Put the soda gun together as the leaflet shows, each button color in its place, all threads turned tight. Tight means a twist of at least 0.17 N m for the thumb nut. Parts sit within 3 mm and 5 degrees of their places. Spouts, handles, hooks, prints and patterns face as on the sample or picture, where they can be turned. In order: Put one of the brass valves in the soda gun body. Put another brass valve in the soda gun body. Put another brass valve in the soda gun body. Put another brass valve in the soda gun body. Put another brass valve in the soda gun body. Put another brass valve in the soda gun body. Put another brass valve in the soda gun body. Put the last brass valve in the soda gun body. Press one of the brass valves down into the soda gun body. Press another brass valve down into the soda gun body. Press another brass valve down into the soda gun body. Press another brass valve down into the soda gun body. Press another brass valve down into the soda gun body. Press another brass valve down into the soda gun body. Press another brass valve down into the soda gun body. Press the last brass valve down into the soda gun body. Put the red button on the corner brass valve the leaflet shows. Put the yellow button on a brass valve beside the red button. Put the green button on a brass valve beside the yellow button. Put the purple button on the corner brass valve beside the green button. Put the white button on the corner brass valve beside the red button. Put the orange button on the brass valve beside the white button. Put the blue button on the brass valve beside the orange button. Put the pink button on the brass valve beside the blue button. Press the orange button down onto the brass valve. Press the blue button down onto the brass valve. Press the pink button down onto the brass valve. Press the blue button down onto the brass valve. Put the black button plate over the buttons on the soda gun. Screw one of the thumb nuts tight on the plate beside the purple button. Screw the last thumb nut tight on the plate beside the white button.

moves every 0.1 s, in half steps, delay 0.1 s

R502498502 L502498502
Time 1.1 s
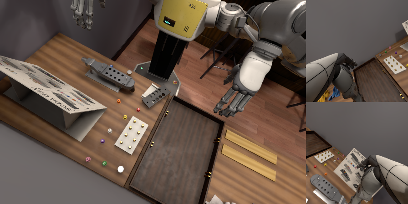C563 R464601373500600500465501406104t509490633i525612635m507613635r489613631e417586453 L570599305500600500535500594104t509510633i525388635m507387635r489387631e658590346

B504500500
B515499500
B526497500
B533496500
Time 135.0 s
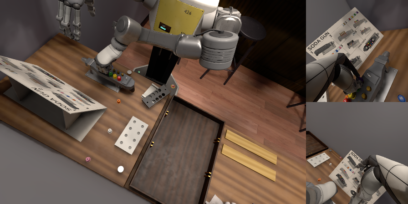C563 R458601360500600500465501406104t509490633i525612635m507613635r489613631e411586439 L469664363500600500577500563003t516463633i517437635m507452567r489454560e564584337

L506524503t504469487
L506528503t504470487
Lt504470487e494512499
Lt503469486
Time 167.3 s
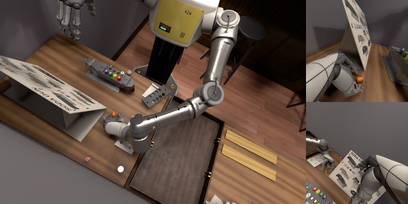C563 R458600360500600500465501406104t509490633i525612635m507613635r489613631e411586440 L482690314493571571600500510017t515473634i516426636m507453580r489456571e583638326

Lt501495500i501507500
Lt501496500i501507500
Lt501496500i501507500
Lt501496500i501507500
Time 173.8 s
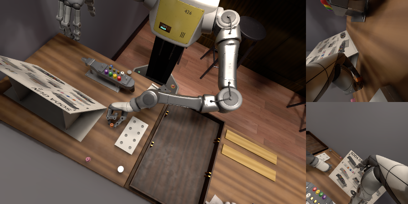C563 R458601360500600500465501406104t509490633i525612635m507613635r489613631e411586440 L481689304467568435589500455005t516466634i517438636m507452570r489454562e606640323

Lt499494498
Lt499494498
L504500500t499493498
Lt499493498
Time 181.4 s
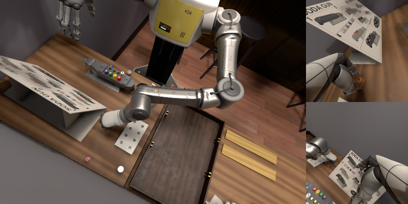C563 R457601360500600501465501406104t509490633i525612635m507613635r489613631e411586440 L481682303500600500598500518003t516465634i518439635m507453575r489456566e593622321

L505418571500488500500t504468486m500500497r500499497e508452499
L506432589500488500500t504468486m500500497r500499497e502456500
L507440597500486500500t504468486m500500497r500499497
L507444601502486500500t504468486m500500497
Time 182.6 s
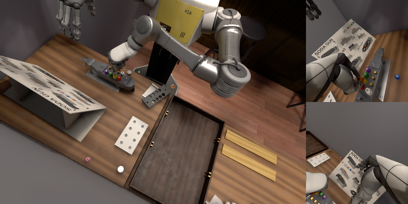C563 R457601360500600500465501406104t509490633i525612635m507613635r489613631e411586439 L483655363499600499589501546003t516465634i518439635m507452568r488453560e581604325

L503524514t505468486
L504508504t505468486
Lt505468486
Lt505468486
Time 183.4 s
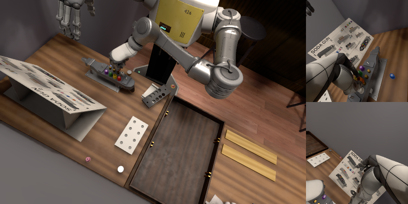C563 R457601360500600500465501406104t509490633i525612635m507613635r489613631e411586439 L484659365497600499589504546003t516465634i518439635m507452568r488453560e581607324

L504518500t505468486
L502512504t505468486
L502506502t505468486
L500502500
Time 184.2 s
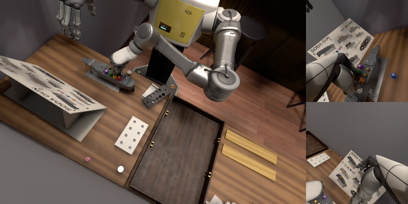C563 R458600360500600500465501406104t509490633i525612635m507613635r489613631e411586439 L483663364494600497588507546003t516465634i518439635m507452568r488453560e581613324

L504516500
L504524500
L506524501
L506520501
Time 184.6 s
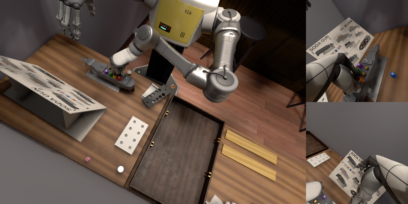C563 R458600360500600500465500406104t509490633i525612635m507613635r489613631e411586439 L483666364493600497588508546003t516464633i518438636m507452568r488453560e582615324

Lt504469487
Lt503470487
Lt503470487
Lt503470487
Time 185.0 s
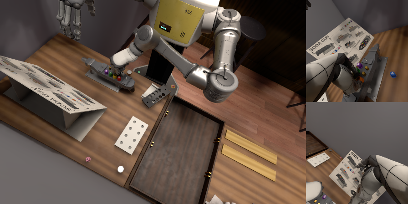C563 R458601360500600500465500406104t509490633i525612635m507613635r489613631e411586439 L483666364493600497588508546003t516464633i518438636m507452568r488453560e582615324

L504516500t502477491i504526488
L504506500t501492498i501509497e500498498
L504496500t500501500i500499500e500490502
L504494500e502492498
hold
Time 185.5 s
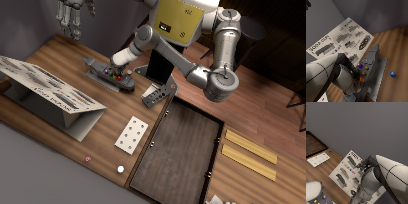C563 R457601360500600501465501406104t509490633i525612635m507613635r489613631e411586439 L484665364494600497588507546005t516465633i518436636m507452568r488453560e582614324

L504494502t500501500i500500499
L502488502t500503500i500498500
L502472502498502500500t499507500i499492499m500501503r500501503
L499452508494506497500t499508500m500500505r501503507
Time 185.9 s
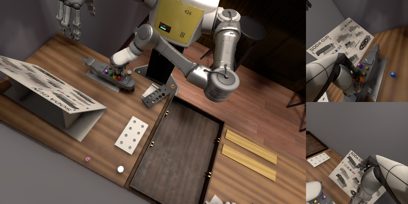C563 R458600360500600500465501406104t509490633i525612635m507613635r489613631e411586439 L484664364494600497588507546008t516467633i518434636m507452568r488453560e582613324

L489442533487514491500t500504501i499495500m500503506r501503507
L476444560481522488500t500499501m500501508r500502507
L468480581477526488500m500502505
L466522589475528488500m500500502r500500503e407474550
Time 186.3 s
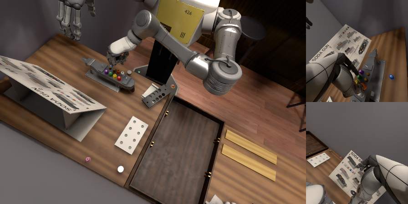C563 R458600360500600501465501406104t509490633i525612635m507613635r489613631e411586439 L481654370498599489593506537016t515473634i517427636m507454575r489456568e574601327

L468558579475526488500m500499502
L476576568475526490500
L483588557474526494500
L485590549476526496500m499499502
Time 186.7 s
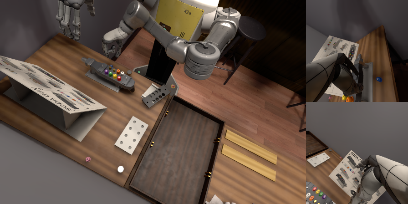C563 R457601360500600501465501406104t509490633i525612635m507613635r489613631e411586439 L474664386504595470598502517015t515471634i517427636m507454579r489456571e555600338

L491578531484518497500e459536528
L499558516492510499500
L502530504
hold
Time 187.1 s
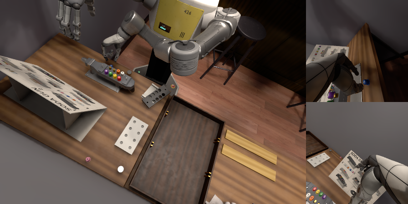C563 R457601360500600500465501406104t509490633i525612635m507613635r489613631e411586439 L471680392502591458600500504015t515471634i517427636m506453580r489456571e545607345

L504500500500500500500
hold
L502502500
L501518492
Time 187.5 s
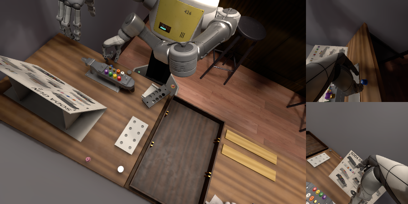C563 R458600360500600500465501406104t509490633i525612635m507613635r489613631e411586439 L471682392501591458600500503015t515471634i517427636m506453580r489456571e545608345

L501532484
L503532484
L503522488
L502510496
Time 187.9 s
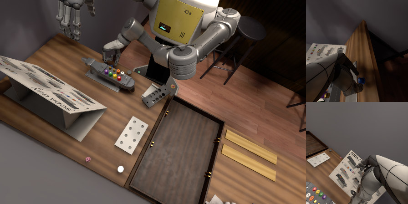C563 R458601360500600500465501406104t509490633i525612635m507613635r489613631e411586439 L471687390501591458600500503015t515471634i517427636m506453580r489456571e546612344

hold
hold
hold
Lt500498500i499502500
Lt501495500i500505500
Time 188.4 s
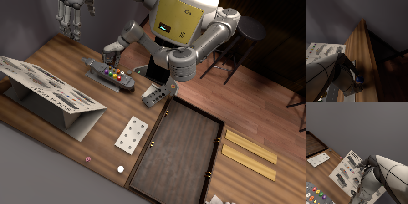C563 R458601360500600500465501406104t509490633i525612635m507613635r489613631e411586439 L471689389501591458600500503015t515471634i517427636m506453580r489456571e547613343

Lt501495500i500506500
Lt501495500i500506500
Lt501496500i501506500
Lt501496500i501506500
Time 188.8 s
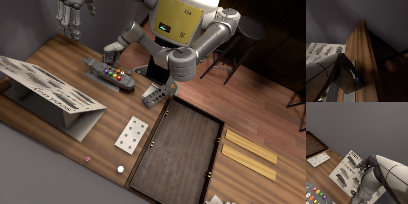C563 R458601360500600500465501406104t509490633i525612635m507613635r489613631e411586439 L471689389501591458600500503006t516465635i517434636m506453580r489456571e547613343

Lt501495498i501507498
Lt502482494i503518493m500500497r500500498
Lt503470487i505529486r500500497
Lt504467485i506531484m500500497r500500497
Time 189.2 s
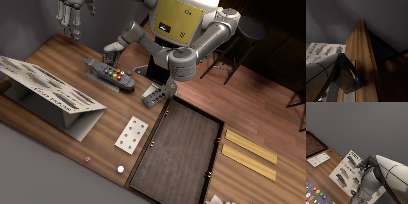C563 R458601360500600500465501406104t509490633i525612635m507613635r489613631e411586439 L471689389501591458600500503003t516464634i518437635m506452578r489456569e547613343

L502494500t504466485i505531484m500500497r500500497
L502478500500498500500t504467485m500500497r500500497
L502458500500494500500t504467485m500500497r500500497e500466500
L504432496500486500500t504467485m500500497r500499497
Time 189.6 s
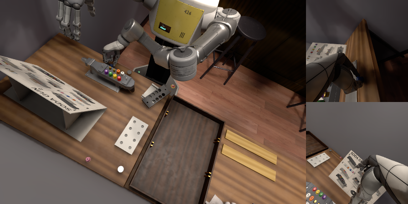C563 R458601360500600501465501406104t509490633i525612635m507613635r489613631e411586439 L471686389502591458600500504002t516463634i518437635m506452575r489456566e547612343

L505412490500478500500t504468486m500500497r500499497
L505402484500472500500t504468486m500500497r500499497
L508402475498472500500t504467485m500500497r500499497e507436507
L514406461498472500500t504467485m500500497
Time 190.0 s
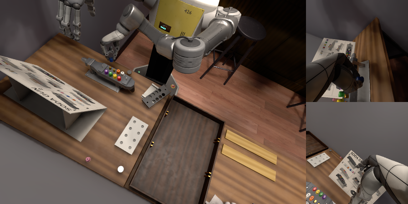C563 R457601360500600500465501406104t509490633i525612635m507613635r489613631e411586439 L472665385509591459597500523003t516463634i518437635m507452571r489455562e548598344

L517416449500470500500t504467485m500500497r500499499
L522446432500470500500t504467485r500499499
L525480424498474500500t504467485m500499498
L519512444498482500500t504468485
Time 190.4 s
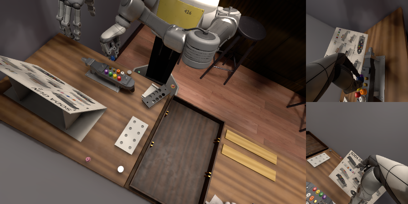C563 R458600360500600500465500406104t509490633i525612635m507613635r489613631e411586439 L476654374517591462591500541003t516463634i518437635m507452568r489454560e553591342

L510528475t504468485
L505522494t504468486
L502508502t504468486
L502500502500498500500t504468486
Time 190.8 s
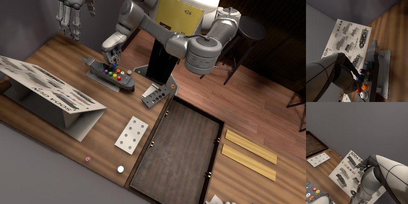C563 R457601360500600500465501406104t509490633i525612635m507613635r489613631e411586439 L478658368519591462589500546003t516463634i518437635m507451567r489454560e556594339

Lt504468486
L504498500500500500500t504468486
L504500500t504468486
L504510502t505468486
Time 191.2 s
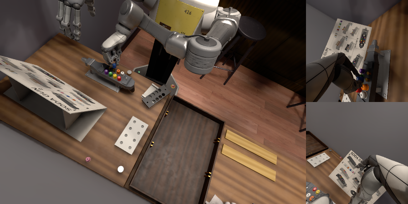C563 R458601360500600500465501406104t509490633i525612635m507613635r489613631e411586439 L478658368519591463589500546003t516463634i518437635m507451567r489454560e555594339

L506520505t505468486
L506522503t505468486e496508502
L504516500t505468486e498506500
L504510500t505468486
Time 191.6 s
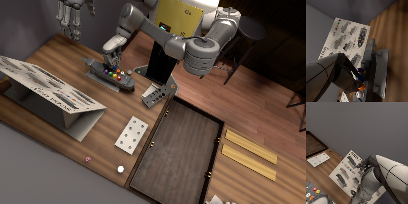C563 R457601360500600500465501406104t509490633i525612635m507613635r489613631e411586439 L478662368519591462589500546003t516463634i518437635m507451567r489454560e555595339

L504506502t505468486
L500502500t505468486
L496500498t505468486
L500502500t505468486
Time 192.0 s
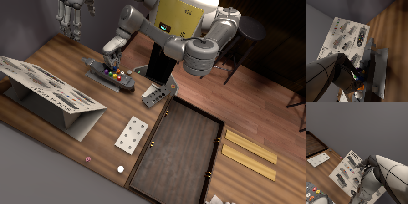C563 R458600360500600500465501406104t509490633i525612635m507613635r489613631e411586439 L478663368519591463589500546003t516463634i518437635m507451567r489454560e555596339

L506504503t505468486
L506508503t505468486
L506516503t505468486
L508524503t505468486
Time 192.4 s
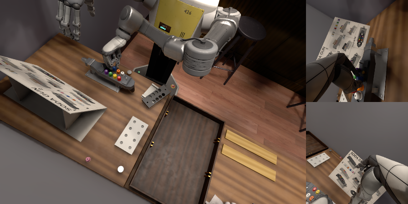C563 R457601360500600500465501406104t509490633i525612635m507613635r489613631e411586439 L478664368519591462589501546003t516463634i518436635m507451567r489454560e555597339

L508530501t505469486
L506520501t505469486
L508516501t503469486i506533484
Lt503469486
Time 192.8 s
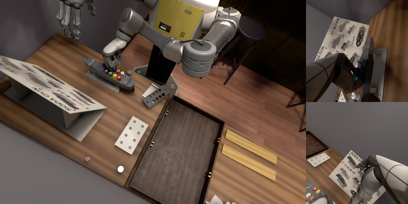C563 R458600360500600500465500406104t509490633i525612635m507613635r489613631e411586439 L478666368519591462589501546002t517462633i517436636m507451567r489454560e554599339

Lt503469486
L506514501t503476491i505526489
L506506501t501492497i502509497
L504496500t500501500i500499500
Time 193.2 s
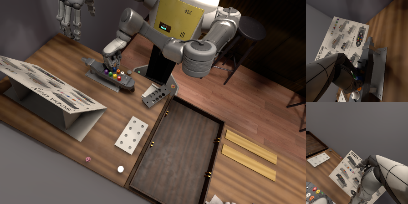C563 R458601360500600500465501406104t509490633i525612635m507613635r489613631e411586439 L478666368519591462589501546003t516462634i517436636m507451567r489454560e554599339

L504496500
L504496500
L504494502t500500499i500499500
L504490500t500502500i500498500
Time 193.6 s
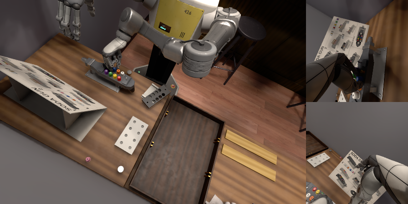C563 R457601360500600500465501406104t509490633i525612635m507613635r489613631e411586439 L478666368519591463589500546006t516464634i517433636m507451567r489454560e555598339

L502472498502496500500t499507500i499494499m500502503r500501503
L501454494506492503500t498509500i499491499m500500505r500501506
L499444472511484507500t499508501m500502508r500501507
L497446445515474511500i500496500m500501504r500501506e538482479
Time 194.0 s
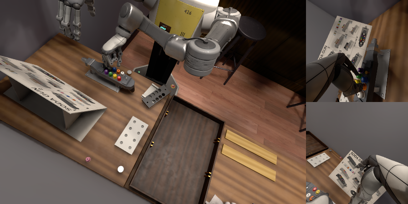C563 R457600360500600500465501406104t509490633i525612635m507613635r489613631e411586439 L478658366520593468586500552018t515473634i516424635m507452573r489455565e557595337

L495462425519470514500m500502505r500501505
L494478417519470514500t500501500m500501504r500501504
L494490413517470516500
L492496413514468517500m500500502
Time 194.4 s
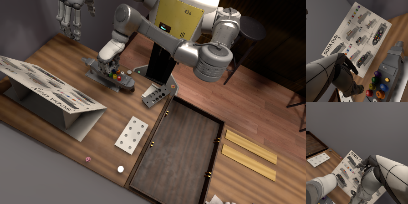C563 R458601360500600500465501406104t509490633i525612635m507613635r489613631e411586439 L476653352516597483574499567020t514475634i516423635m507454578r489456571e564595333

L492498413514468517500m500499502
L494498413514470519500
L496498413512470521500e526526484
L496498413510470521500m500499501e525522486
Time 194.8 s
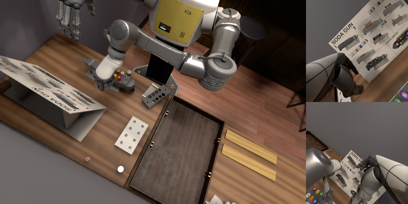C563 R457601360500600500465501406104t509490633i525612635m507613635r489613631e411586439 L474652331504600498554499584020t514475634i516423635m507454580r489456571e573602328

L496500415510470521500e517526490
L496502415508470521500e513532491
L496506415508470523500e509534493
L496512417506468525500e507534495
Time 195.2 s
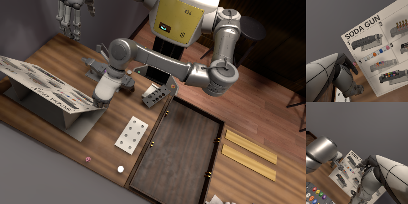C563 R457600360500600500465501406104t509490633i525612635m507613635r489613631e411586439 L471653313488599505534499594021t514475634i516423635m507453580r489456571e577608326

L496520419504468524500e504538496
L495528423504470522500e500542498
L495532425502470524500
L497538427500470524500
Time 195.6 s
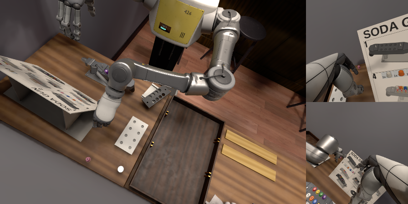C563 R458600360500600500465501406104t509490633i525612635m507613635r489613631e411586439 L470658297473596505515499599021t514475634i516423635m507453580r489456571e578613325

L497542429500470524500
L496542431500470524500
L494542431498468526500e483552512
L494544431496468526500e475546514
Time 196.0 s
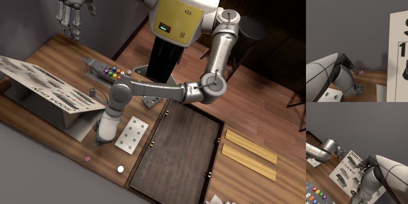C563 R458601360500600500465501406104t509490633i525612635m507613635r489613631e411586439 L468667281457590498493499600021t514475634i516423635m507453580r489456571e577624326

L494548437494470524500
L495550441492470523500
L498550462492478517500
L500546484495488510500
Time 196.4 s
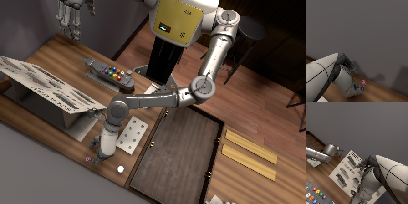C563 R457601360500600500465501406104t509490633i525612635m507613635r489613631e411586439 L466677267445582484471499596021t514475634i516423635m507453580r489456571e572634329

L500528498497494506500
hold
L502498502
hold
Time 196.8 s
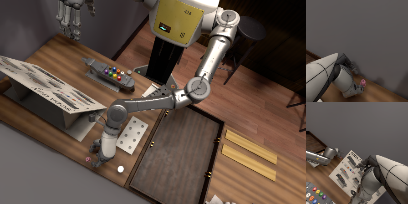C563 R458600360500600500465501406104t509490633i525612635m507613635r489613631e411586439 L466682265443580481467500595021t514475634i516423635m507453580r489456571e570640331

L500500500
L490514497
L481528492
L478530494
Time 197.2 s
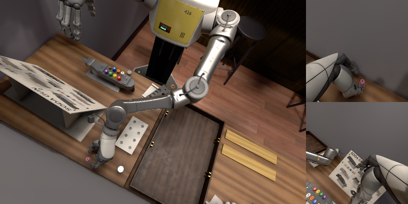C563 R458600360500600500465501406104t509490633i525612635m507613635r489613631e411586439 L464684264443580481468500595021t514475634i516423635m507453580r489456571e569640332

L486518497
L496508500
hold
hold
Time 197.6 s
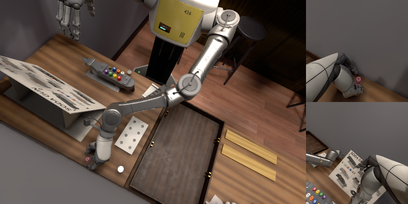C563 R458601360500600500465501406104t509490633i525612635m507613635r489613631e411586439 L461689263443580481468500595021t514475634i516423635m507453580r489456571e563642336

hold
Lt500498500
Lt501495500i500504500
Lt501495500
Lt501495500i500504500
Lt501496500i500504500
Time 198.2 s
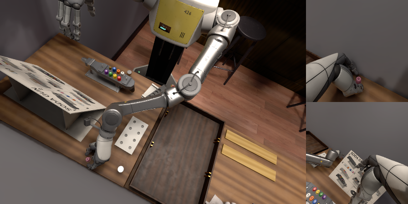C563 R457601360500600500465501406104t509490633i525612635m507613635r489613631e411586439 L461688263443580481468500595015t515471634i516426635m507453580r489456571e562642336

Lt501496500i500504500
Lt501496500i500504500
Lt501496500i500504500
Lt501496500i500504500
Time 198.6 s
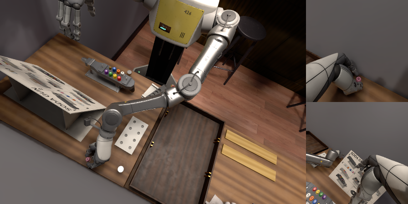C563 R458601360500600500465501406104t509490633i525612635m507613635r489613631e411586439 L461688263443580481468500595008t516466634i517430635m507453580r489456571e562642336

Lt501496500i500504500
Lt500501500i500501500
Lt501489496i502512496m500500498r500500499
Lt502476491i504523491m500500496r500500497
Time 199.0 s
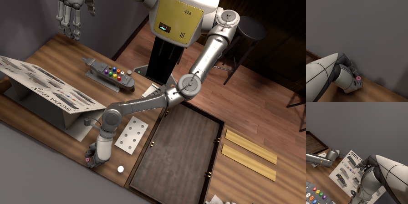C563 R458601360500600500465501406104t509490633i525612635m507613635r489613631e411586439 L461688263443580481468500595005t516464634i517433636m507453580r489456571e563642336

Lt504468485i506531485
Lt503469486m500500497r500500497
Lt504469486m500500497r500500497
L504492502t503470486m500500497r500500497
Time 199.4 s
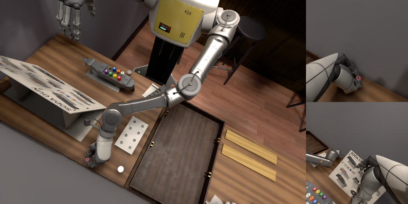C563 R458601360500600500465501406104t509490633i525612635m507613635r489613631e411586439 L461688263443580481468500595001t517461633i517435635m507453576r489456568e563642336

L504474504500504500500t503470486m500500497r500500497e501480492
L505450507500508500500t503470486m500500497r500499497
L514424517500520500500t503470486m500500497r500499497
L525408534500532500500t503470486m500500497r500499497
